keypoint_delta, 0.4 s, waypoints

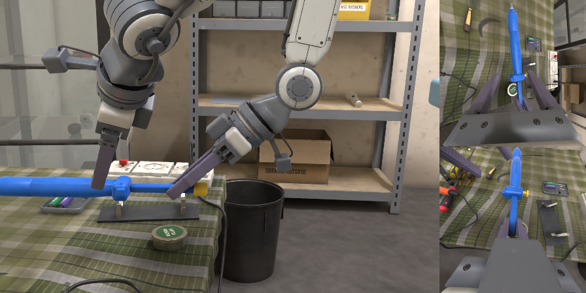R -65 251 673, -74 67 1, 1 0 100, 15. L -161 189 617, -33 79 52, 1 -54 84, 65. Camera 780, 0 26 97, 100 -1 0

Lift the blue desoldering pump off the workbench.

R568483484501501514501501485 L502505513499499499500499499
